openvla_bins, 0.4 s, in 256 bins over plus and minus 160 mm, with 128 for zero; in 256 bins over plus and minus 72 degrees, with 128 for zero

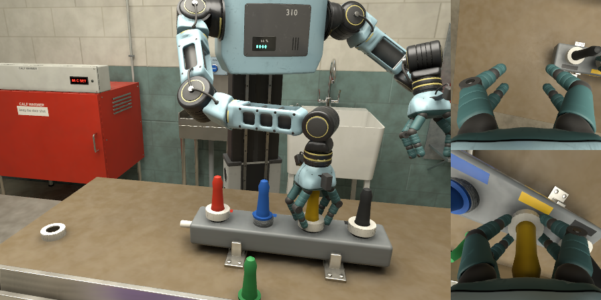R 197 154 773, -1 95 32, 96 -8 26, 40, tips 18 -28 130, 19 28 131, -19 28 131, -19 -28 131. L 470 3 761, 4 99 -12, -100 4 5, 60, tips 19 38 131, 19 -38 131, -19 -38 131, -19 38 131. Base. Camera 493, 0 -95 -32

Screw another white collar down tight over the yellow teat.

128 128 128 128 128 128 57 128 129 128 128 127 127 128 127 127 128 129 128 128 128 128 128 128 128 137 128 128 128 128 128 128 128 128 128 128 128 128 128 128 128
